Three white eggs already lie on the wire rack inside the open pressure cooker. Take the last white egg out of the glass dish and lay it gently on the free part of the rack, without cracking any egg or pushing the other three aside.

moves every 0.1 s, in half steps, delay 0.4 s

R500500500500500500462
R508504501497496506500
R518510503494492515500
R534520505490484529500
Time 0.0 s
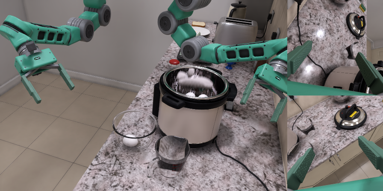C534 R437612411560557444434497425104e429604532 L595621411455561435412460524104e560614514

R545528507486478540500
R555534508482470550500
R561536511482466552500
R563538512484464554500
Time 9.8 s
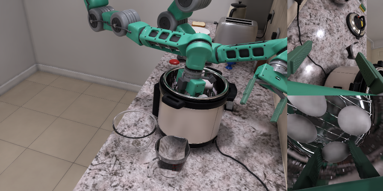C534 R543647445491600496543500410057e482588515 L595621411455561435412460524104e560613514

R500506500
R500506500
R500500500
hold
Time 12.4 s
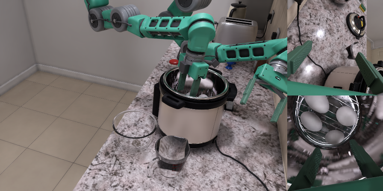C534 R543627445495600492543495410065e481583516 L595621411455561435412460524104e560613514

R506426517478498472500
R505432519480500475500
R503444519483500477500
R504460515489498482500
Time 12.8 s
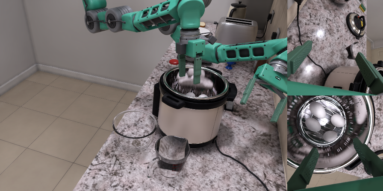C534 R544613447513597480542476412084e476586521 L595621411455561435412460524104e560613514

R503474509494498489500
R501488504
hold
hold
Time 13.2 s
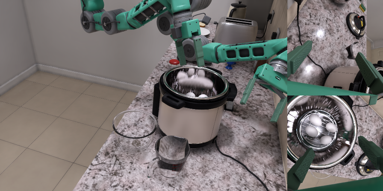C534 R545601450529590467536458417104e470591528 L595621411455561435412460524104e560612514

hold
hold
hold
hold
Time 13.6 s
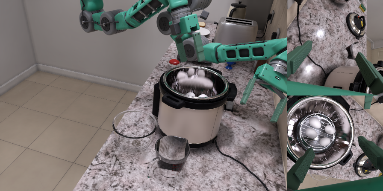C534 R546598451532588466536456418104e469592529 L595621411455561435412460524104e560613515

hold
hold
hold
hold
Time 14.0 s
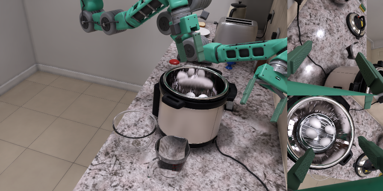C534 R546598451532589466536456418104e469592529 L595621411455561435412460524104e560613515

hold
hold
hold
hold
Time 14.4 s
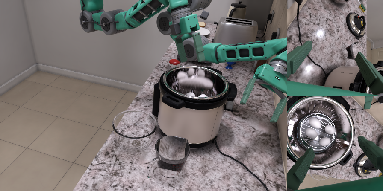C534 R546598451532589466536456418104e469592529 L595621411455561435412460524104e560613515

done
